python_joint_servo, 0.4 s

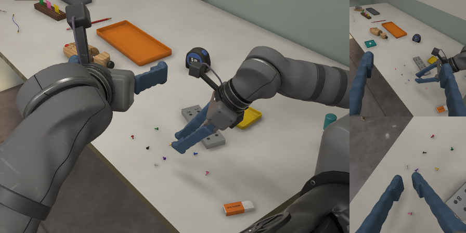R joints 42 32 -54 112 -162 83 -5, 569 -40 79, 48 43 -77, 67 -74 0, 17. L joints 39 54 -22 142 78 -74 -135, 497 130 357, 70 -61 -36, -67 -74 -5, 124. Camera -71 410 726, 67 -45 -59, -58 -81 -3
right.servo_j([0.730, 0.562, -0.937, 1.950, -2.833, 1.442, -0.084])
right.gripper.move(0.017)
left.servo_j([0.673, 0.941, -0.388, 2.484, 1.365, -1.291, -2.360])
left.gripper.move(0.124)

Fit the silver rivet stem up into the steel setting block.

right.servo_j([0.767, 0.526, -0.962, 1.887, -2.815, 1.451, -0.108])
left.servo_j([0.671, 0.942, -0.387, 2.483, 1.366, -1.288, -2.362])
